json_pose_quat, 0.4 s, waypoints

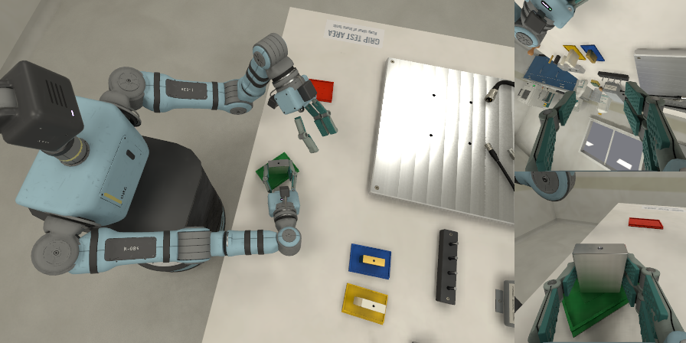R 467 149 44, -30 90 -32, 95 31 0, 60. L 551 186 239, 67 -51 -54, 39 86 -33, 67. Camera 480 -155 935, -8 30 -95, 97 23 -1
{"right": {"position": [0.467, 0.149, 0.044], "rotation": [0.473, -0.476, -0.658, -0.341], "gripper": 0.060}, "left": {"position": [0.551, 0.186, 0.239], "rotation": [0.416, 0.109, 0.870, -0.241], "gripper": 0.067}}

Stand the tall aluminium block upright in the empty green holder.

{"right": {"position": [0.468, 0.148, 0.042], "rotation": [0.473, -0.477, -0.657, -0.342], "gripper": 0.076}, "left": {"position": [0.550, 0.186, 0.239]}}
